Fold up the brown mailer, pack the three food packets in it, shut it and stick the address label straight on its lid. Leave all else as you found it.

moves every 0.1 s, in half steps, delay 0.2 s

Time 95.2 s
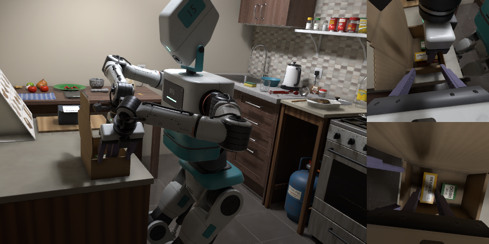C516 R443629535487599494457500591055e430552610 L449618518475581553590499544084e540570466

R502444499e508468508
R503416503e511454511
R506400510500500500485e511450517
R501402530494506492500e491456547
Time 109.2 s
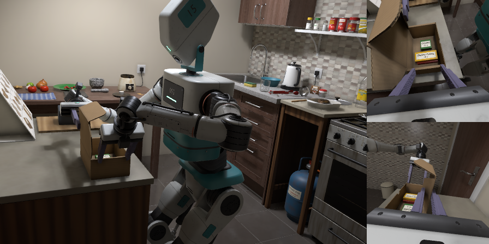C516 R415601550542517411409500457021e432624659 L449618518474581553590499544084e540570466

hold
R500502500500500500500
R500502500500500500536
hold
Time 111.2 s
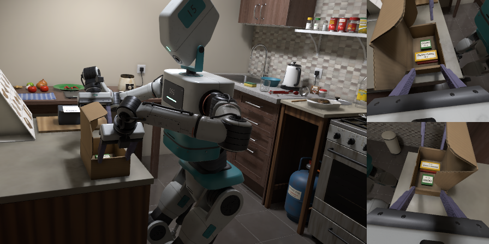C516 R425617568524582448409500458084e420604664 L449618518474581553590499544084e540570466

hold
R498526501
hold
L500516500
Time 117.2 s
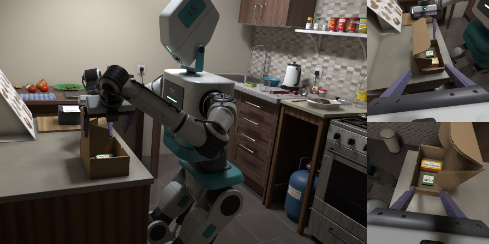C516 R425617568524581447409500458084e421604665 L444590509482579558592492539112e524577468

L464494586442504464500e385370598
L461496588450502469500e396384619
L455504595471502482500e421416613
L457510596e445456586
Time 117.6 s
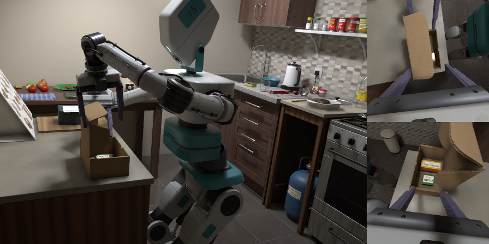C516 R425617568524581447409500458084e421604665 L437588529513598512589483543112e492545490

L494512570501500497500e478488535
L535514542507500495500e505502491
L547518526
L541524520504500498496
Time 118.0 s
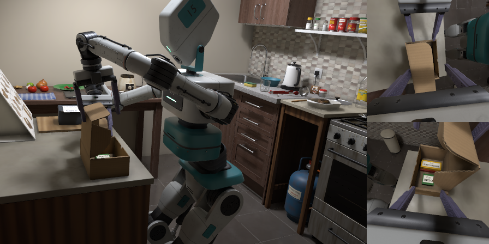C516 R425617568524581446409500458084e421604665 L434589543518598507588481543112e485540502

L531532517
L525536513501500497480
L513538505500500500500
L503538501500500504469
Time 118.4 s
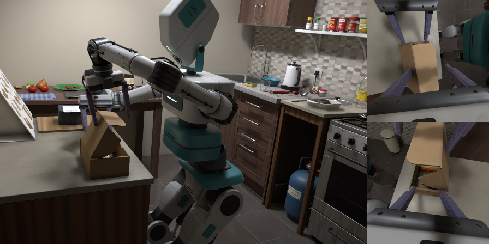C516 R425617568524581447409500458084e421604665 L443595548518598508588480543102e489542496

L491530495498500505500
L484522492497500508489
L484522494490500522500e515492489
L490524496481500538488e532478483
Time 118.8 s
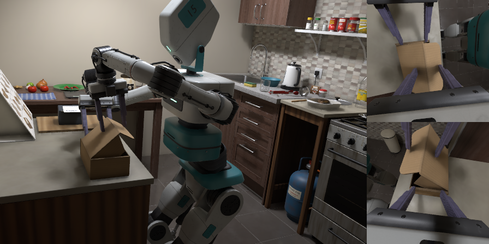C516 R425617568524581447409500458084e421604665 L443601548514599507589485544062e489544494

L491524495478500546500e534472484
L491522495478500546500
L494520496482500536500
L499520498488500524503
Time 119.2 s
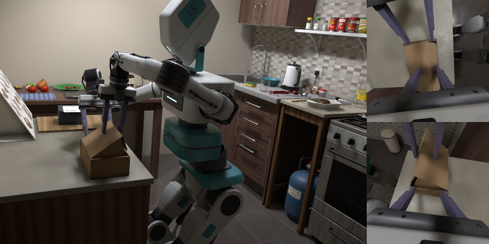C516 R425617568525581447409500458084e421604665 L441605547486599493589516543049e494540491

L503522501491500519500
L508524503493500514509
L510518504503500492500
L513508505517500467505
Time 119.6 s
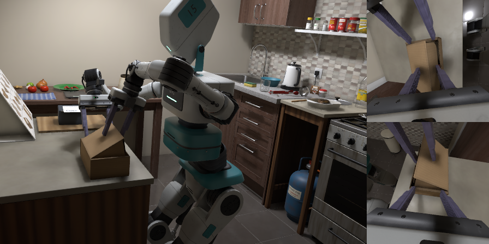C516 R425617568525581447409500458084e421604665 L442610548466593483583538540059e497537491

L514504507522500454500
L514504507522500454506
L514514507517500467500e486522502
L513526505510500483500e493516499
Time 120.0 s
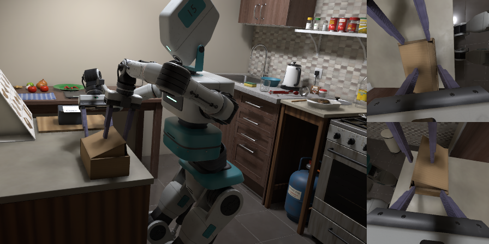C516 R425617568525581447409500458084e421604665 L445611549488599494589513544070e495541490

L510530504503500492500
L505526502
L501524502
L500522500
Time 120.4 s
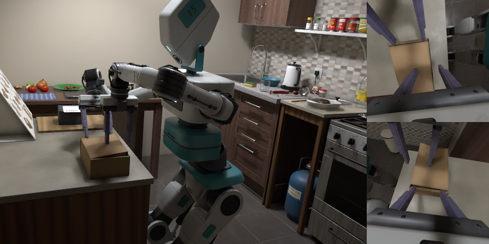C516 R425617568525581447409500458084e421604665 L447616550500600499590501544070e493545490

L500516500
hold
hold
R493494514504498500460 L497482493508502499500
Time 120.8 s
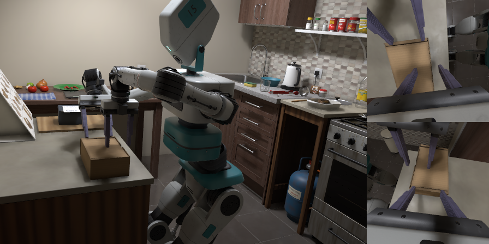C516 R425617568524581447409500458084e421604665 L447618550499600499590501544071e492546490

R484462530506504504460 L494454481516502502506
R475430549514532514460 L488442455520500507500
R467422572527560523500e476400536 L485446433522500510500
R458430582533572527500e478362542 L480458415524500512500
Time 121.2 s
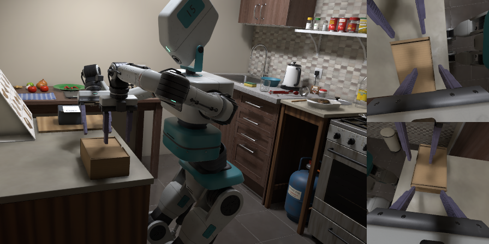C516 R422610574516585450406498467084e419598667 L446610545496600508590500543076e499547484

R454440586535574527500e490352534 L478468410522500510500e569524456
R448456589534576525471e504362524 L480478422518500508500e552520470
R441470592532576526500e512378514 L483482438514498507500
R433484595533574527500e518394506 L490490465
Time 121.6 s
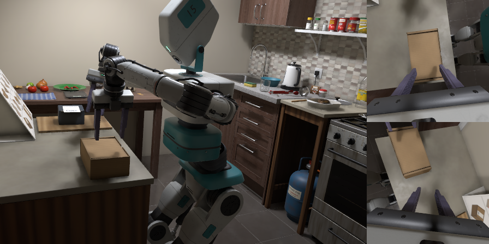C516 R412597593475594475404479519044e416568675 L442602527489596525590499543076e514552475

R431494596533574527500e519406494 L497496488501500502500
R430498596533576527500e520416481
R429500595533576527500e520422470
R432506591532572526500e518432460
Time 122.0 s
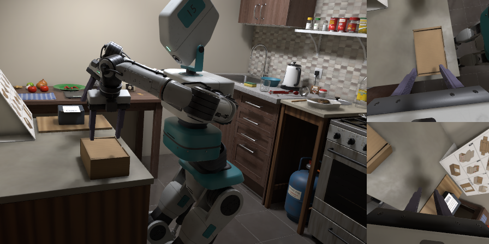C516 R397595613454587519434453558040e420547674 L441601523487595528590500544076e516553473

R436516587529564523500e517444456
R449538571519538514500e512466478
R465554547507512506500e508486499
R484540524e503496507
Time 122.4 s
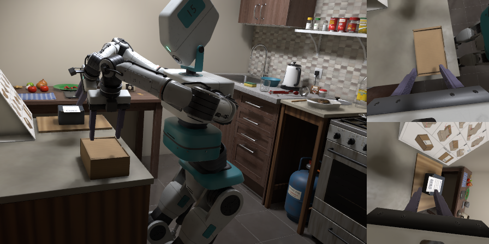C516 R385597630458573554471433568040e423537668 L440601523487595528590500544076e516553473

R496516506e502500504
hold
hold
hold
